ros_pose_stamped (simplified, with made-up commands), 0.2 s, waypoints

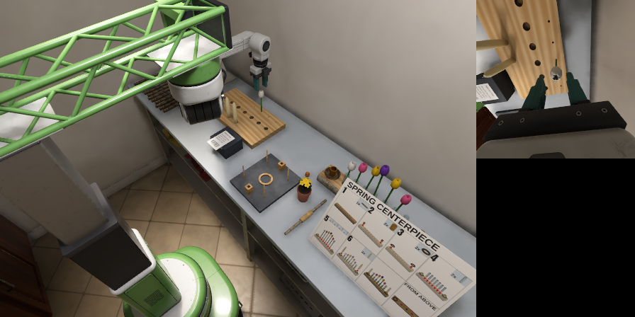R 828 325 196, 0 1 -100, 100 0 0, 42. Base. Camera 51 -592 1057, 35 55 -76, 79 -61 -8
pose: {position: {x: 0.8277, y: 0.3246, z: 0.1957}, orientation: {x: -0.707, y: -0.707, z: -0.001, w: 0.004}}
gripper: {position: 0.0419}
base: {forward: 0.0000, left: 0.0000, turn_left: 0.000}

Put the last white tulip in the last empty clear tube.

pose: {position: {x: 0.8291, y: 0.3254, z: 0.1873}, orientation: {x: -0.707, y: -0.707, z: -0.002, w: 0.000}}
